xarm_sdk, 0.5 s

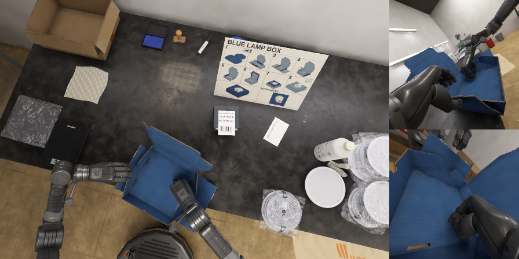R 573 -53 16, 17 17 -97, 65 72 24, 0, tips 10 41 119, 20 46 124, 3 50 125, -13 50 122, -28 53 110. L 566 157 135, 12 -51 -85, -20 83 -52, 47, tips 15 -17 125, 21 -79 125, 4 -80 125, -13 -79 121, -28 -82 109. Base. Camera 601 -127 1113, 22 5 -97, 22 -98 0
right.set_servo_cartesian([572.9, -52.8, 15.9, 166.1, 0.7, 137.5])
right.set_gripper_position(0)
right.move_thumb(9.5, 41.3, 118.8)
right.move_index(20.4, 45.6, 124.0)
right.move_middle(2.6, 50.5, 124.6)
right.move_ring(-12.8, 50.5, 121.9)
right.move_little(-27.7, 52.7, 109.5)
left.set_servo_cartesian([565.8, 157.1, 135.5, -148.5, 0.2, -166.5])
left.set_gripper_position(418)
left.move_thumb(14.7, -17.1, 124.8)
left.move_index(20.9, -79.0, 125.4)
left.move_middle(4.0, -79.6, 125.4)
left.move_ring(-12.9, -79.5, 121.2)
left.move_little(-27.7, -81.9, 109.2)
base.move(0.0, 0.0, 0.0)

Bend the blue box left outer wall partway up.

right.set_servo_cartesian([570.0, -53.4, 6.5, 167.0, 0.1, 137.6])
right.set_gripper_position(1)
right.move_thumb(10.0, 40.8, 119.9)
right.move_index(20.6, 47.6, 125.1)
right.move_middle(2.7, 49.7, 125.6)
right.move_ring(-12.8, 50.4, 121.9)
right.move_little(-27.6, 53.5, 109.5)
left.set_servo_cartesian([559.0, 228.9, 101.5, -144.3, 0.0, -163.9])
left.set_gripper_position(440)
left.move_thumb(15.2, -14.7, 124.0)
left.move_middle(4.5, -78.9, 125.7)
left.move_little(-27.6, -81.4, 109.2)
